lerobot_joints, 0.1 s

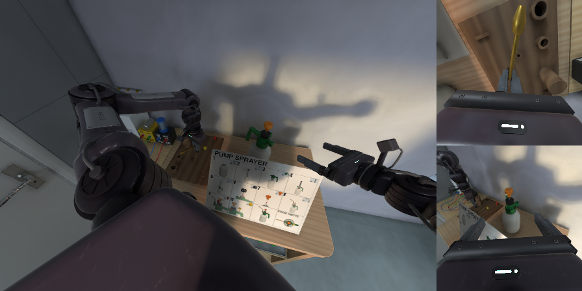R joints 104 40 -118 106 0 11 -89, 536 75 347, 25 89 -37, 96 -27 0, 110. L joints 104 91 -122 95 -71 -2 105, 361 520 121, 0 0 -100, -18 98 0, 6. Torso joints 844. Base. Head 48 48. Camera 107 62 713, 44 50 -75, 75 -67 0
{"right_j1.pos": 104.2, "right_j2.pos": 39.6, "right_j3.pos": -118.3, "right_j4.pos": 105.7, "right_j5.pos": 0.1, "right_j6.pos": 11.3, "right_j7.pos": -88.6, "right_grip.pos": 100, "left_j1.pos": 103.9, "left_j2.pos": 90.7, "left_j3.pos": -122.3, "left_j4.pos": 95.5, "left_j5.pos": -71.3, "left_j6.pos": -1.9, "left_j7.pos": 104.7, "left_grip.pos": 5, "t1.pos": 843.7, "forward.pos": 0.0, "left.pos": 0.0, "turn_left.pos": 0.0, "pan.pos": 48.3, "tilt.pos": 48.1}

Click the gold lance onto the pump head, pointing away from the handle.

{"right_j1.pos": 104.1, "right_j2.pos": 39.5, "right_j3.pos": -118.3, "right_j4.pos": 105.7, "right_j5.pos": 0.1, "right_j6.pos": 11.2, "right_j7.pos": -88.6, "right_grip.pos": 100, "left_j1.pos": 104.6, "left_j2.pos": 86.3, "left_j3.pos": -118.6, "left_j4.pos": 95.8, "left_j5.pos": -75.6, "left_j6.pos": -0.4, "left_j7.pos": 85.3, "left_grip.pos": 4, "t1.pos": 843.7, "forward.pos": 0.0, "left.pos": 0.0, "turn_left.pos": 0.0, "pan.pos": 48.2, "tilt.pos": 48.1}
